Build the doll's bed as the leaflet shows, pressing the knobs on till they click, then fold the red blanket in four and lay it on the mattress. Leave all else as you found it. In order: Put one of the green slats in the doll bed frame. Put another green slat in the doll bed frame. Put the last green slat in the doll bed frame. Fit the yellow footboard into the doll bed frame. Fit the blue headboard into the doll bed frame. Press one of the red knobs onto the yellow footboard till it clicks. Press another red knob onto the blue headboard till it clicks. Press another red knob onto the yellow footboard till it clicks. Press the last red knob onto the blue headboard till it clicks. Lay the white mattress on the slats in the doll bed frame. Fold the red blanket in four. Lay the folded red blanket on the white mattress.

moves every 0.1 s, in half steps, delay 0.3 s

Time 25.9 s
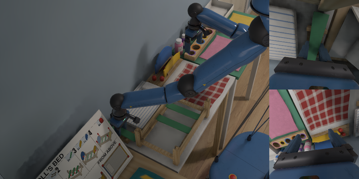C546 R554785594500600500431500428094e626750568 L453821487493600505443500418035e533739478

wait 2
L500474500
L500444500
L501416502
L504396500
L512386497
L524390491
L555420481499498498500
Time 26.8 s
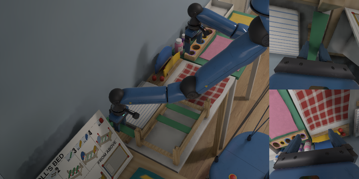C546 R554785594500600500431500428094e626750568 L453810487493600505443500418035e536742478

L588456470
L605496465
L608526461
L604546463
L600556465
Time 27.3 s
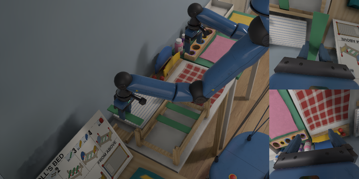C546 R554785595500600500431500428094e626750568 L465786483492600504443499418035e546749476

L595562467
L590560470500498500500
L572550475
L552538483
L527522492499500498500
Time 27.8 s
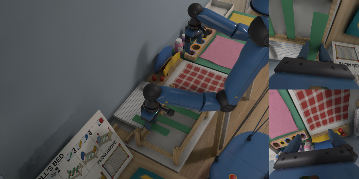C546 R554785594500600500431500428094e626750568 L493798473493600505443500418035e574761473

hold
hold
hold
hold
hold
